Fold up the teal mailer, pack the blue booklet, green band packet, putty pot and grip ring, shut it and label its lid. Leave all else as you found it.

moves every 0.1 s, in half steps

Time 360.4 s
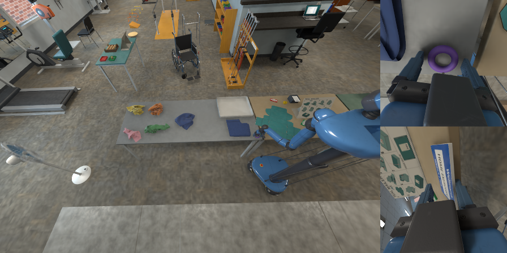C557 R935889455499550587502587450050e866822404 L713895464501600505599500487086e753822394

R500508500 L500480500
R501522501 L499450501
R502528496 L503428503
R501528489 L509420508500502500500
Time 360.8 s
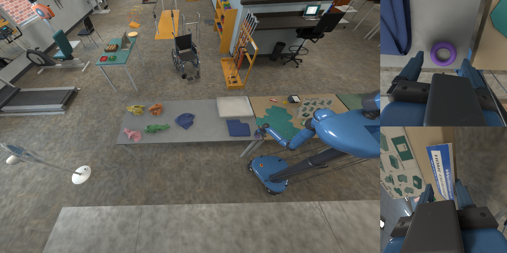C557 R935892454499550587502587450050e868821404 L713885464501600505599500487086e753822393

R500520479 L524438524500504500500
R501510465 L547474549500508500500
R500498452 L563500567500512500500
R499486448 L569510575500514500500
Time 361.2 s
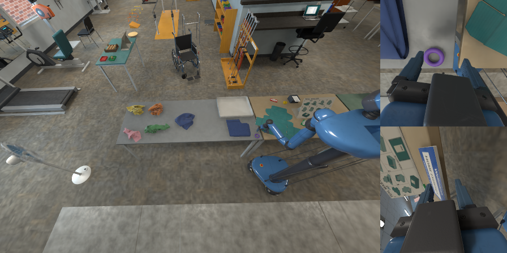C557 R936895447499550587502587450050e870821402 L722877474501600506598501481086e750822396

R484474466493492498500 L572514575501516499500
R459464502483480493500 L573514577501516499500
R437460532474468489500 L573514577501514499500
R424458547471462486500 L572514578501514499500
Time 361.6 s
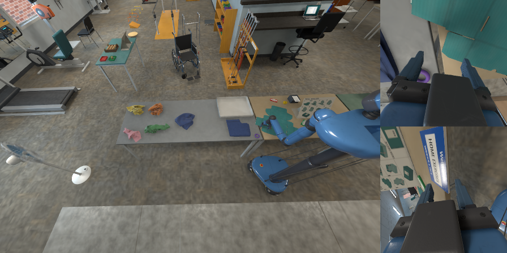C557 R928888446490560579513580441050e860822403 L738880490501600506596501471086e747822408

R419458553471460486500 L572514578501514499500
R420456555470460487500 L573514577501514499500
R422456554468460485500 L557510559503512497500
R422456551468460485500 L527504527
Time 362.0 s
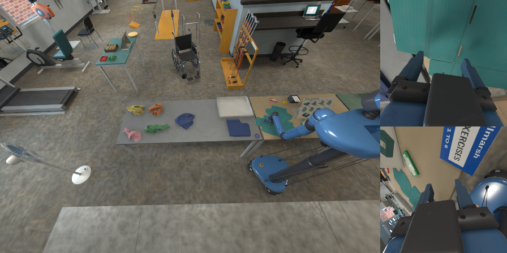C557 R910879457477579557541561432050e848822401 L753883506502600506592500461086e749820422

R422456551471460486500 L505500506
R422456551471460486500 L499500499500500500500
R419464545472464487500
R416478538477468486500
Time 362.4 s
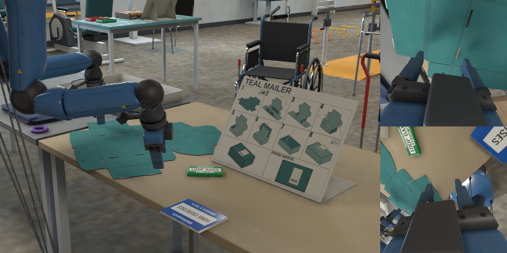C518 R479636583505592539497539408050e397588568 L414650712506600503533500406086e349586659

R461496584478474504500
R447514581484480498500
R437524579486484496500
R433528579486486494500
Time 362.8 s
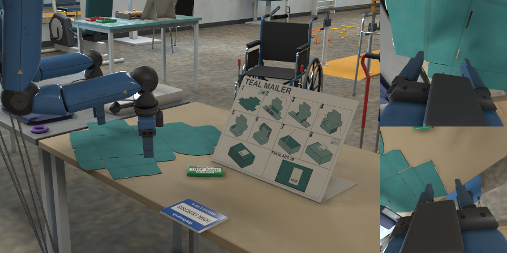C518 R470637598500597526511526404050e392587563 L414650712506600503533500406086e349586659

R433528579486486494500
R433530579486486496500
R437530579486486496500
R437530581486484496500
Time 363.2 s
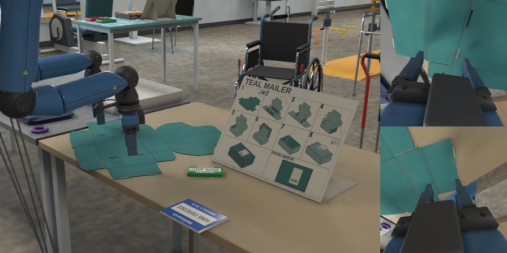C518 R456643615503599514521513403050e394587555 L414650712507600503533500406086e349586659

R435530581486484496500
R433530581486486494500
R447522561488490496500
R474510530
